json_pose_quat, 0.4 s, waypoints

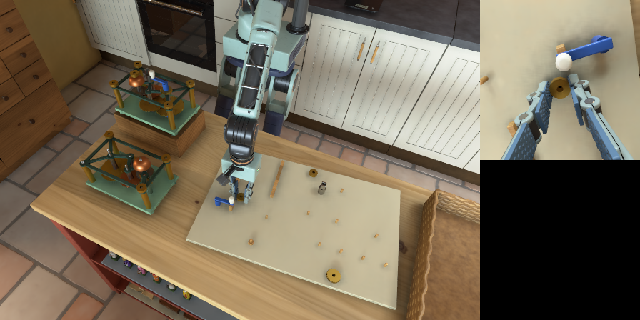R 612 220 857, 0 0 -100, 7 -100 0, 26. Base. Camera 1120 446 1703, -58 -26 -77, -43 90 1
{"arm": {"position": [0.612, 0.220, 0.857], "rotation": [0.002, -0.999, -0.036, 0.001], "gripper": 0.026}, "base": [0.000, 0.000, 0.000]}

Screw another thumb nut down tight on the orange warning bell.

{"arm": {"position": [0.619, 0.195, 0.930], "rotation": [0.003, -0.991, -0.133, -0.001], "gripper": 0.000}}
